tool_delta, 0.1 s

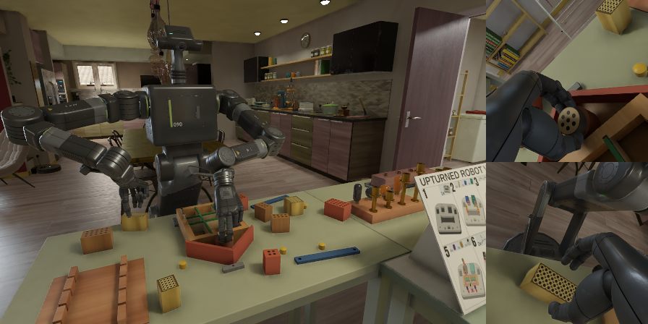R -383 384 827, 1 100 1, 1 -1 100, 54, tips 15 12 125, 24 81 125, 6 81 125, -10 40 66, -22 39 59. L -59 398 679, 1 100 0, -24 0 97, 32, tips 16 -21 124, 24 -68 125, 6 -69 125, -10 -43 56, -22 -42 51. Base. Camera 462, 0 26 97, 100 1 0

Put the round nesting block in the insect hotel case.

R500500503500500500493t500506500i500495500m500495500r500500500l500500500 L500500499500500500485t500493499i499504499m500503499r500500500l501501501 B500500500
